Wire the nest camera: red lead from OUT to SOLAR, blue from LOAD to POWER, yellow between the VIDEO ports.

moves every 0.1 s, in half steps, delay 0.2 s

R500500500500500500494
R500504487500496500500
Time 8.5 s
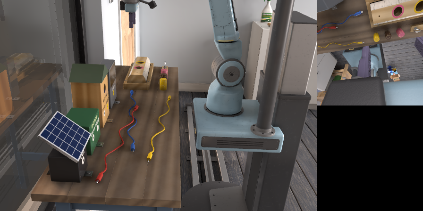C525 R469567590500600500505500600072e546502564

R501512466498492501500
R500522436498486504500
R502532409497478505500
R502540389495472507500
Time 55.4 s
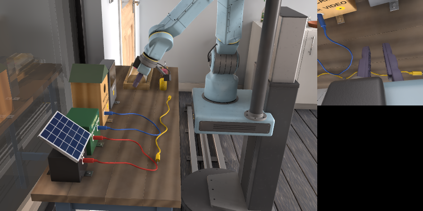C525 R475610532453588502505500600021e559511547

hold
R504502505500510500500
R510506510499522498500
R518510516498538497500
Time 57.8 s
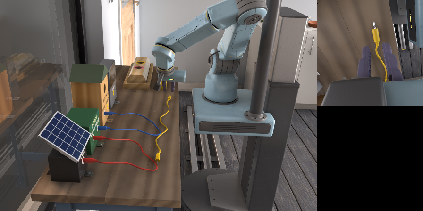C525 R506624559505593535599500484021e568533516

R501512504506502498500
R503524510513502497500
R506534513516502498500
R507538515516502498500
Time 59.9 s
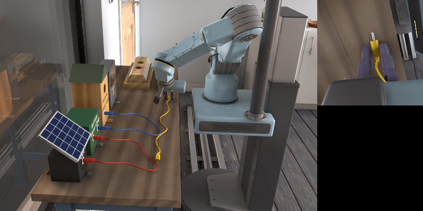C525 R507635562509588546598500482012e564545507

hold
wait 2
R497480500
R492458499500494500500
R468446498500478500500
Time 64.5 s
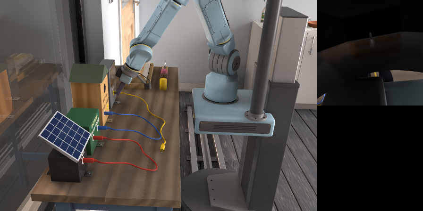C525 R456626550453588503504500600011e531515554

hold
R491500502
R496500501
R500500500498500501500
R503500500500500500500
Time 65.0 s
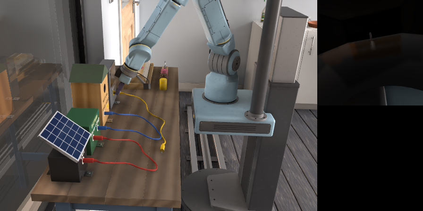C525 R456626550454589503505500600011e530515554

hold
hold
R503500500500500500510
hold
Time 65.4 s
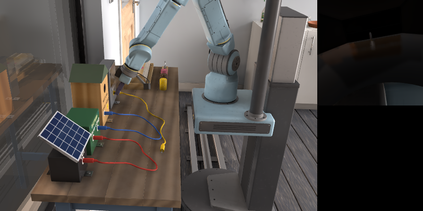C525 R456626550453588503505500600011e531515554

hold
hold
hold
hold
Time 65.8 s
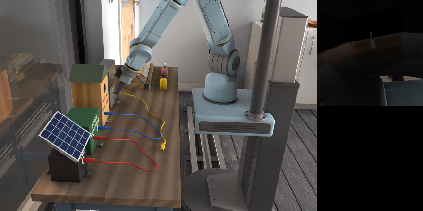C525 R456626550453588502504500600021e531515553

R512484496500498500500
R530466486500496500500
R555458459502484499500
R569462433503470498500
R569478413502456496500
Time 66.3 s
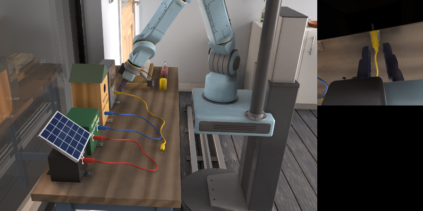C525 R461621548453588501502500600021e535513554

R560492402502446496500
R552502395505442496500
R551502394503442498500
R551504396502442496500
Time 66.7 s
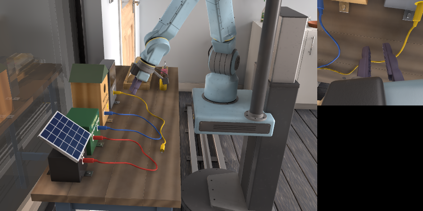C525 R475617528457590488468498595021e546509557

R549504398502440496500
R549504395503440498500
R551504396505442496500
R552508398503442495500
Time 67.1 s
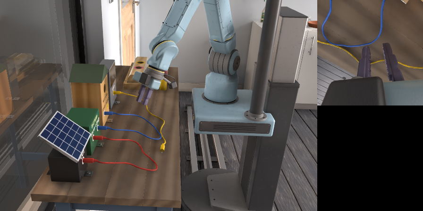C525 R486618505469591473430497572021e542509558

R551512396502442496500
R549520400502444496500
R547526407502450496500
R534524430502464496500
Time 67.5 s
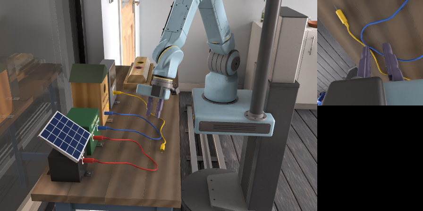C525 R497620483485593466407498536021e535514553

R523518451502474499500
R511508479500488500500
hold
R500500500
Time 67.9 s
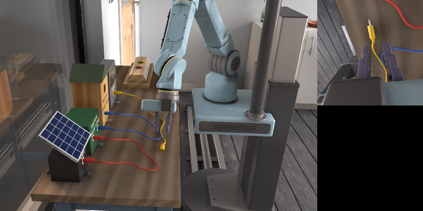C525 R504624470495593465401499511021e528521546

hold
hold
hold
R501514492493500501500
R502530483487502500500
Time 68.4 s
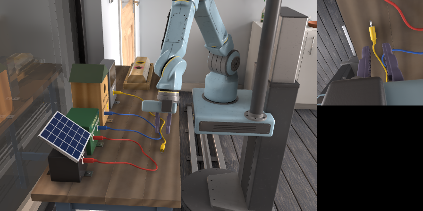C525 R504624470495593464401499511021e527521545

R500542480484502500500
R500540480484502500500
R499536486490502500500
R500526490
